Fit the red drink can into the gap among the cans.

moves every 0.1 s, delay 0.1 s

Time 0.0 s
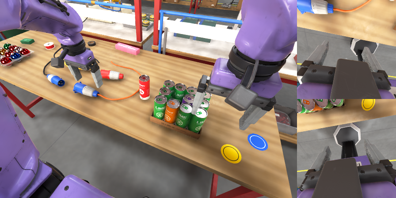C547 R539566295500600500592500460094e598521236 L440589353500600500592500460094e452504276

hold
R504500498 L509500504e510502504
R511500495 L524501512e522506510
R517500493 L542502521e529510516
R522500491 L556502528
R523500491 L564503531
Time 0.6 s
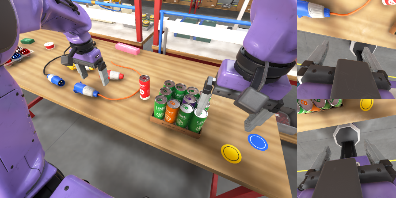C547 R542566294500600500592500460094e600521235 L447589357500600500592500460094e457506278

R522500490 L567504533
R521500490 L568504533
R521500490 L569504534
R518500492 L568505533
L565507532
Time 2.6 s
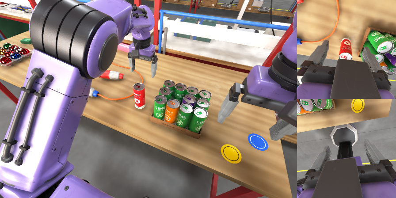C547 R552566289500600500592500460094e607524226 L492596378500600500592500460094e474522298

L489499462e489477470
L490500467
L493500478
L497500488
L499500495
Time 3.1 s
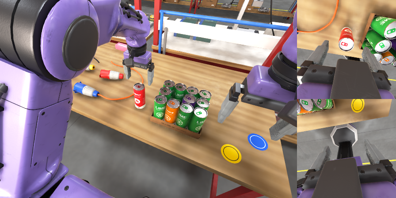C547 R552566289500600500592500460094e607524226 L489596364500600500592500460094e471513287

hold
hold
hold
L499511499
L499521498
L499528498
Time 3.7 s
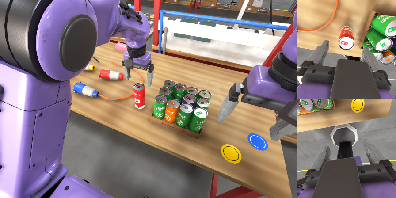C547 R552566289500600500592500460094e607524226 L488597363500600500592500460094e471513286

L499526499
L499518499
hold
hold
L500501500500500500460
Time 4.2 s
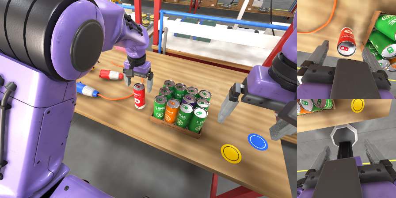C547 R552566289500600500592500460094e607524226 L488605363500600500592500460094e472515288

L500500500500500500460
L500500500500500500460
L500500500500500500460
L500499500500500500460
L500500500500500500460
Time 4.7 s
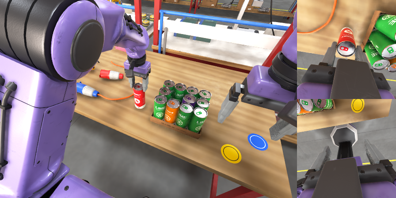C547 R552566289500600500592500460094e607524226 L488605363500600500592500460052e472515288

L500500500500500500490
L500500500500500500490
L500500500500500500490
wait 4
L500485500
L500470500
L500450500
L500437499
L502428498e490489485
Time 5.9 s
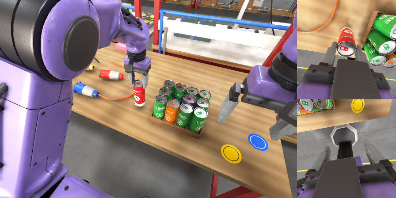C547 R552566289500600500592500460094e607524226 L488598363500600500592500460052e471513286

L506426498e492491487
L513429496
L523436493
L538450488
L552466483e507503499
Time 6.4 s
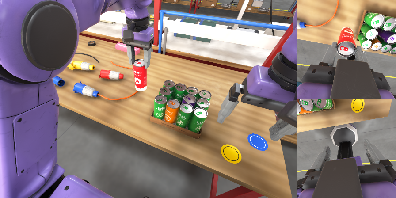C547 R552566289500600500592500460094e607524226 L491572362500600500592500460052e468510281

L563482480e509505503
L568493479e507506509
L564498480e505507513
L557501482e505508515
L546504485e507508512
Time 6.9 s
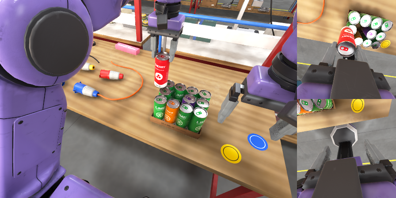C547 R552566289500600500592500460094e607524226 L514563355499600500592501460052e471512283

L535507489e507507510
L522507493e505505506
hold
L504501498
hold
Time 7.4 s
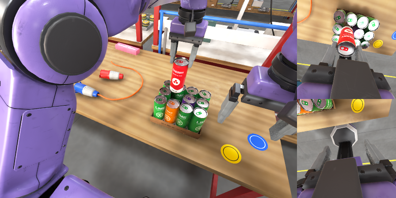C547 R552566289500600500592500460094e607524226 L527566351500600500592500460052e473514286

hold
hold
L502503499499500500500
L504507498498500501500
L505511497497500501500
L505512497497500502500
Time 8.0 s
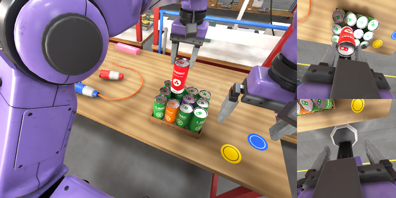C547 R552566289500600500592500460094e607524226 L528567350500600499592500460052e474515287

L504511497
L502511498
L500511499
L499512500e496500504
L499514500e494500507
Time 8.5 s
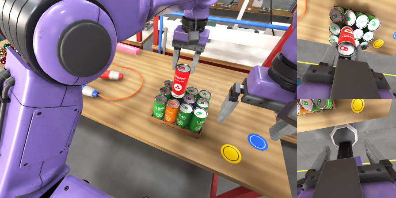C547 R552566289500600500592500460094e607524226 L529571349498600496592500460052e475516288

L500518500
L500525500
L500533499
L500540499
L500544499
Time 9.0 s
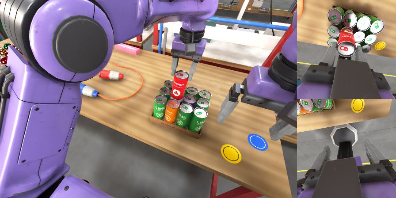C547 R552566289500600500592500460094e607524226 L529580350498600497592500460052e474516290

L500545500
L500543500
L500537500
L500529499
L500518499
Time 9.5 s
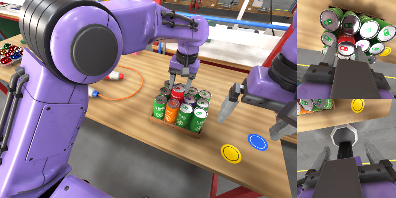C547 R552566289500600500592500460094e607524226 L529597350498600496592500460052e477519291

hold
hold
hold
hold
L500500500500500500515
hold
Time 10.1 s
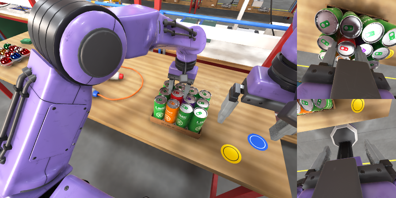C547 R552566289500600500592500460094e607524226 L529602350498600497592500460052e477520292

hold
hold
L499494500499500500527
L499483500
L500467500
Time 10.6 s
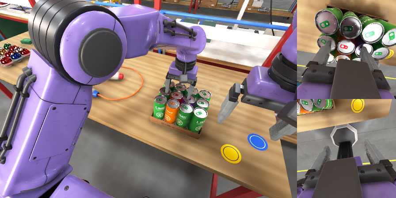C547 R552566289500600500592500460094e607524226 L529602350498600496592500460094e477520292

L500452499
L500443499
L500441499
L499451500
L499469500500500500500
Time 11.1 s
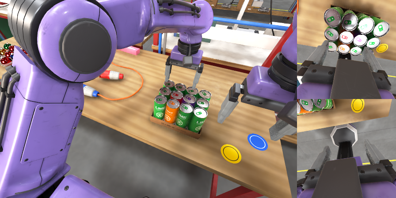C547 R552566289500600500592500460094e607524226 L529584350498600496592500460094e474517290

hold
hold
hold
hold
hold
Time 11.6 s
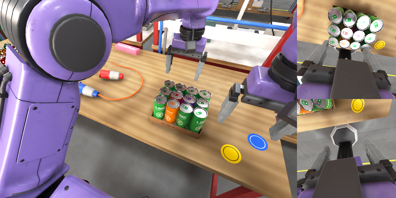C547 R552566289500600500592500460094e607524226 L529577349498600496592500460094e473516290

hold
hold
hold
hold
hold
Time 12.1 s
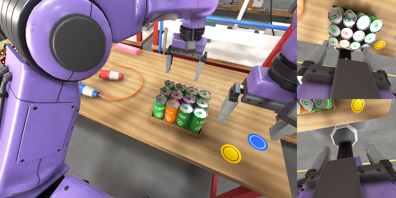C547 R552566289500600500592500460094e607524226 L529577349498600496592500460094e473516290

hold
hold
hold
hold
hold
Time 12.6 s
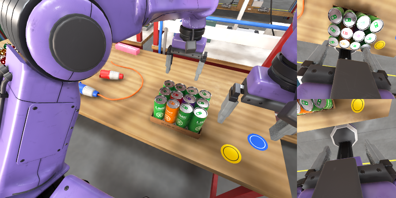C547 R552566289500600500592500460094e607524226 L529577349498600496592500460094e473516290

done
